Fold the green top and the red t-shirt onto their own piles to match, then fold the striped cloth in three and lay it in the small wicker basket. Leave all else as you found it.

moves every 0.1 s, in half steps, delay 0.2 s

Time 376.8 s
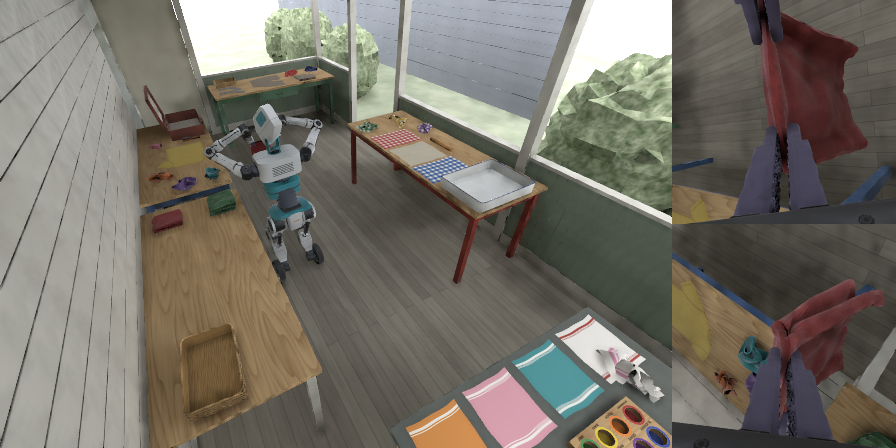C539 R345789890436573521543558430007e450767906 L323790876501577564543557430008e262768797

B512501556
L497500499 B513501560
B513501565
L500500500500498500500 B514501569
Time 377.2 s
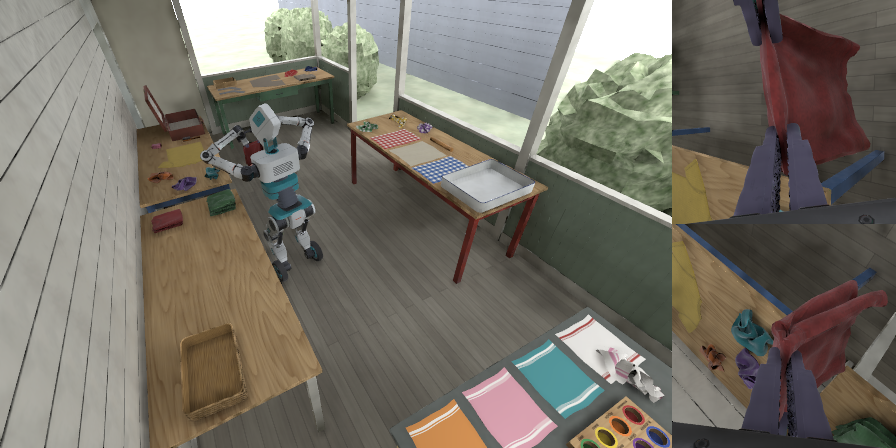C539 R329789886433574512552557437007e433767915 L310790870493577563552557436008e261768784

B514501573
R500500500500498500500 L499500498 B515501576
B516501578
B517501580
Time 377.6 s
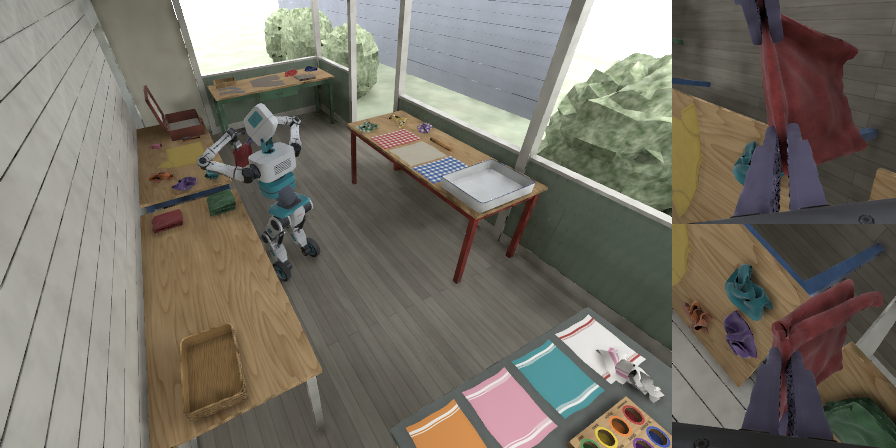C539 R307789877432574498564557448007e403767926 L291790857479577560564557449008e261768763

B517501583
B517501584
B517501584
B517502584
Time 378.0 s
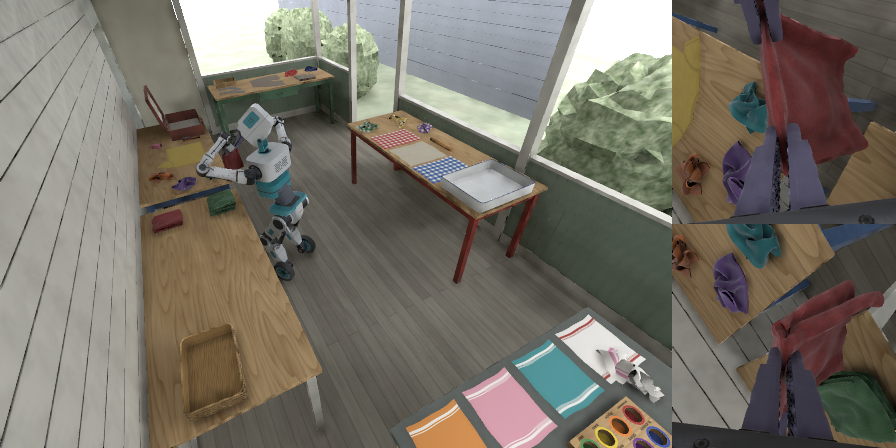C539 R284789860435574481575557466007e366767932 L274790837465577553575557466008e267768739

B517502584
B517501583
B516501581
B516501578
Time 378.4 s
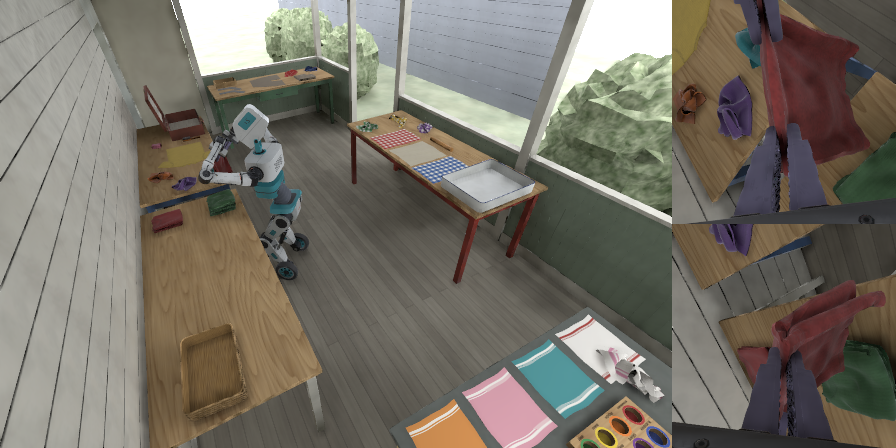C539 R266789837442574465581557486007e326767927 L261790812453577543581557486008e280768715

B515501576
B515501573
B514501569
B513501565
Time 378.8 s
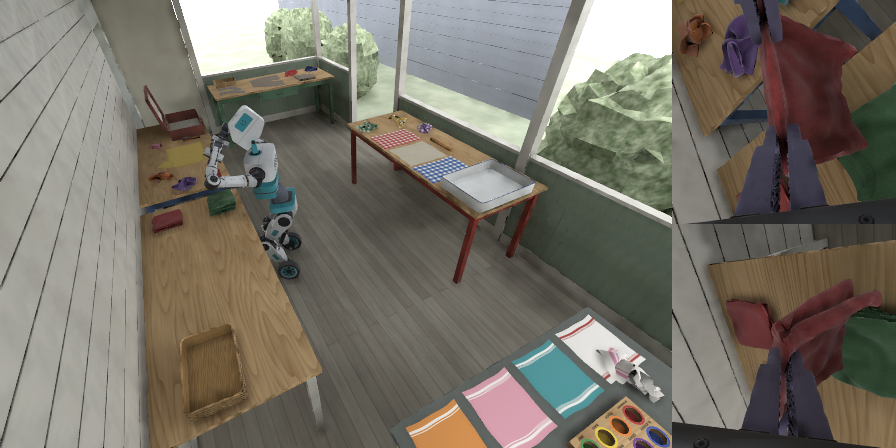C539 R253789809453574451582557508007e284767910 L256790783443577529582557508008e302768694

B512501561
B512500556
B511500550
L498500501 B509500545
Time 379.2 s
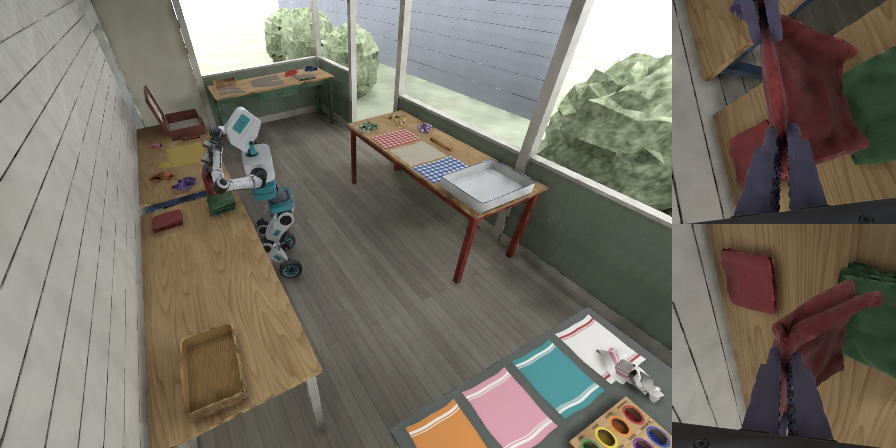C539 R249789789462574444579557522007e265767897 L256790765439577519579557522008e314768686

B507501539
B506501533
L501500502 B506500526
R499500503 B504500519
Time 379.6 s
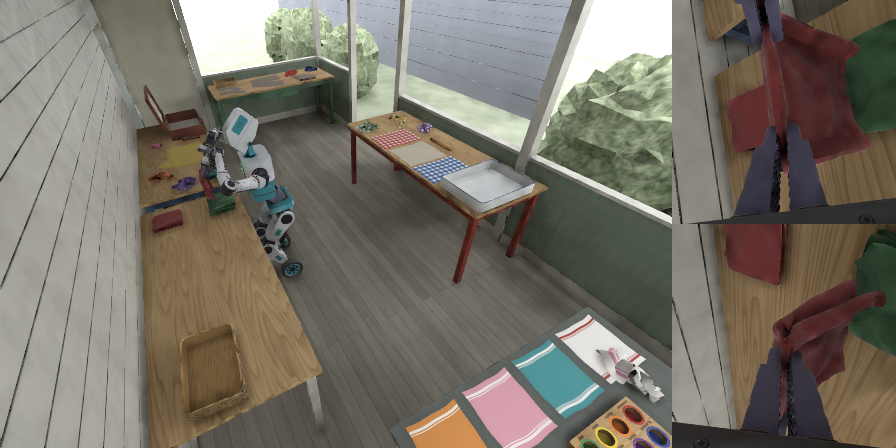C539 R248789773470574439575557533007e249767882 L259790750437577510575557533008e327768680

B503500513
L501498502
hold
L498500501
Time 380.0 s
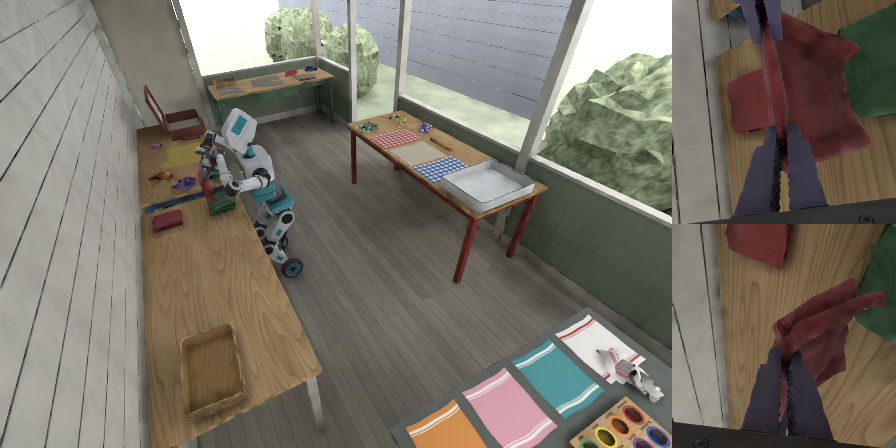C539 R249789766474574437573557537007e243767875 L261790743437577506573557537008e333768678

hold
hold
hold
hold
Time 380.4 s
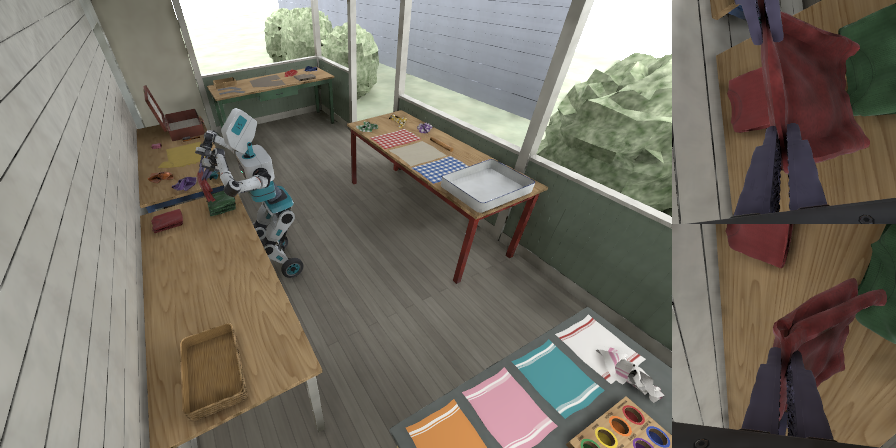C539 R249789766474573437573557538007e243767874 L260790743437577506573557537008e333768678

hold
hold
hold
hold
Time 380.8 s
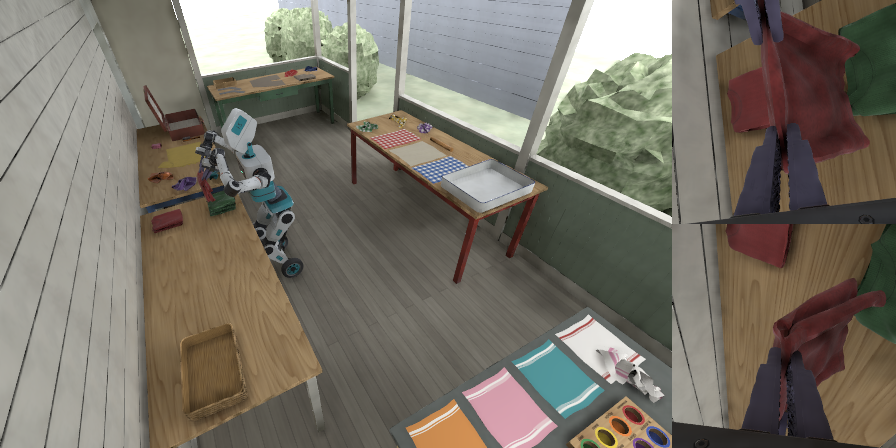C539 R249789766474573437573557538007e243767874 L260790743437577506573557537008e333768678

hold
hold
hold
hold
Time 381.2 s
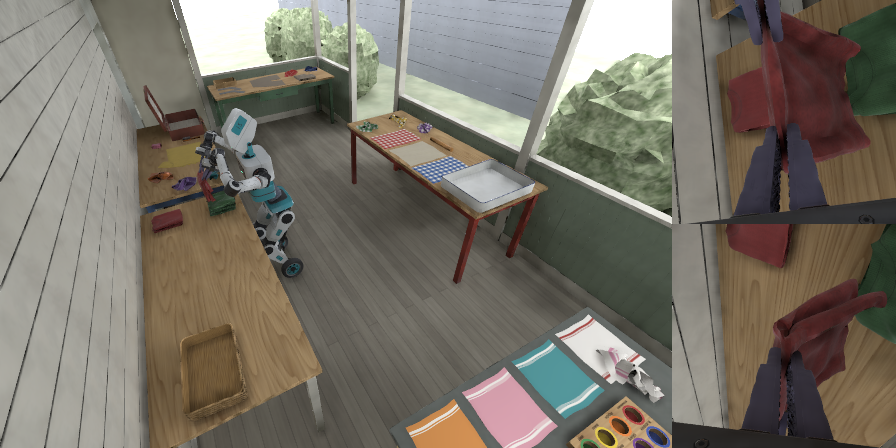C539 R249789766474573437573557538007e243767874 L260790743437577506573557537008e333768678

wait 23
B503500498
B506500495
B508500494
B508500493
B508500493
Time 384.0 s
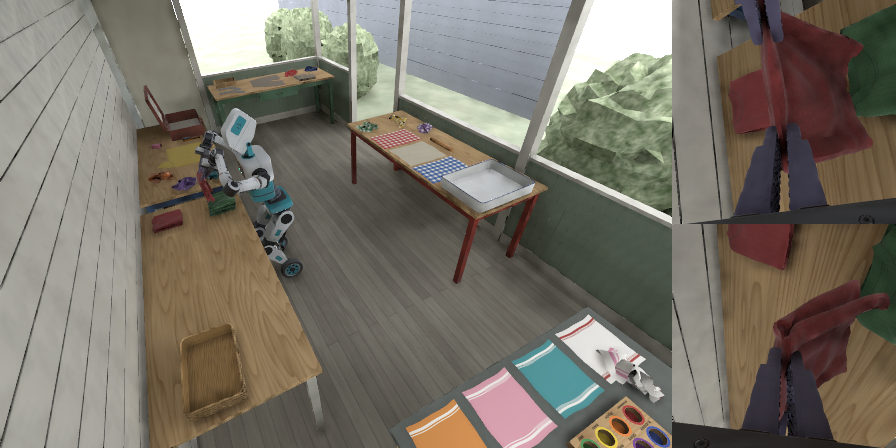C539 R246789766474573437573557537007e242767875 L258790743437577506574557537008e330768677

B508500494
B506500496
hold
hold
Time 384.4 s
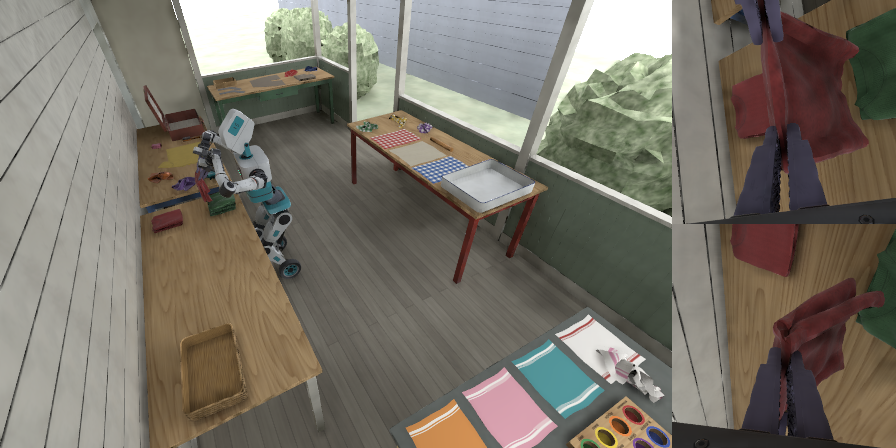C539 R243789767473574438574557535007e240767875 L254790743437577508574557535008e325768676

hold
hold
hold
hold
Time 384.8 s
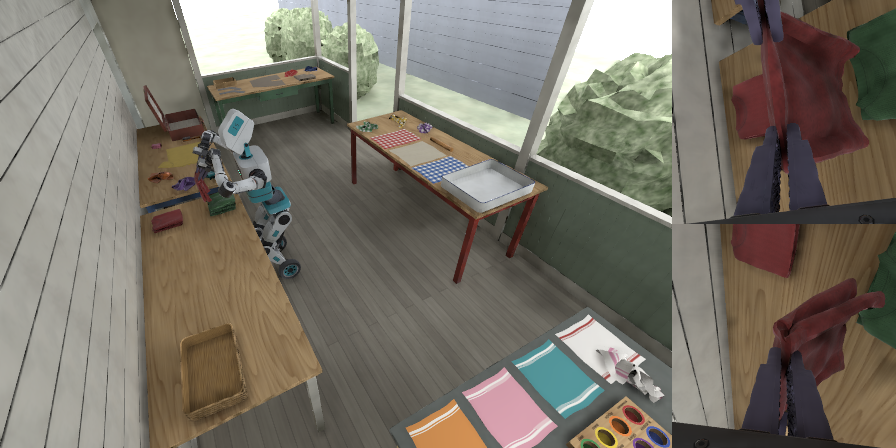C539 R243789767473573438574557535007e240767875 L254790744437577508574557535008e325768676

hold
hold
hold
hold
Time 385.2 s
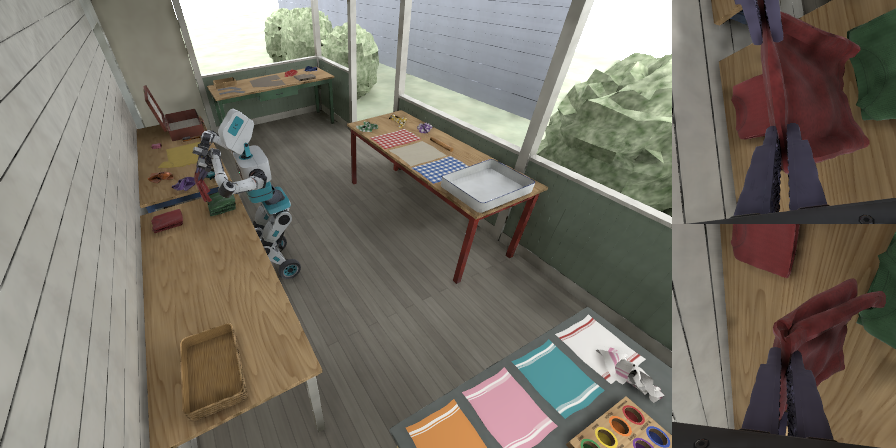C539 R243789767473573438574557535007e240767875 L254790744437577508574557535008e325768676

hold
hold
hold
hold
